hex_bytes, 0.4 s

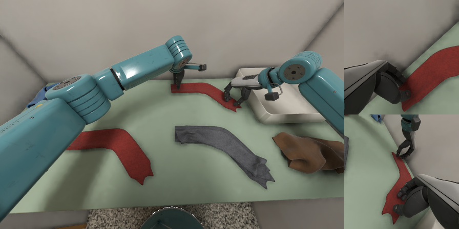R 252 373 364, 0 100 0, -63 0 78, 22, tips 15 29 125, 22 65 126, 4 66 126. L 27 372 474, 0 100 0, 5 0 -100, 24, tips 15 -28 124, 21 -67 125, 4 -67 125. Base. Head 0 52. Camera 1196, 0 79 61, 100 0 0

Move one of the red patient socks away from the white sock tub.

801803835800800800C578008008008008008008008008007F77F7838800800800BFA800800800800800800800800800800800800800800
